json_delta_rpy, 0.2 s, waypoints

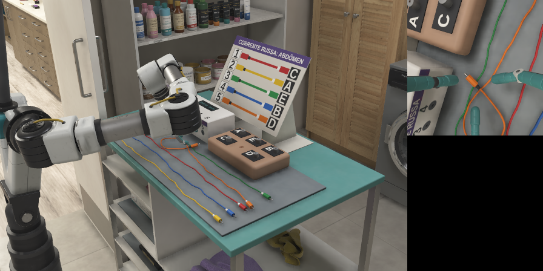R 617 -52 61, 41 -9 -91, -88 20 -42, 57, tips 0 -35 184, 31 18 186, -29 17 185. Base. Camera -175 -1384 832, 49 75 -44, 83 -56 -4

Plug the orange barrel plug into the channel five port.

{"arm": {"position": {"x": 0.1, "y": 0.0, "z": -0.8}, "grip": 0.23, "thumb": {"thumb_x": 0.0, "thumb_y": 11.0, "thumb_z": -16.0}, "index": {"index_x": -8.0, "index_y": -5.0, "index_z": -19.0}, "middle": {"middle_x": 8.0, "middle_y": -5.0, "middle_z": -17.0}}, "base": {"forward": 0.2, "left": -0.3, "turn_left": 0.0}}
